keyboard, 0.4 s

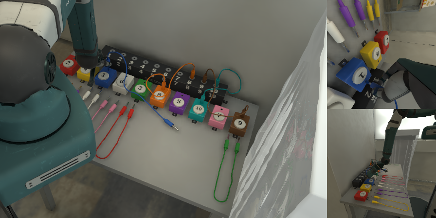R -146 850 981, 59 64 50, -74 16 66, 3, tips 19 33 124, 16 58 126, 7 45 63. Base. Camera 1653, 7 75 66, 100 -9 0

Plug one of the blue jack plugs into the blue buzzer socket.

> f7 k1 x3 thumb 0 5 -1 index 1 -5 -2
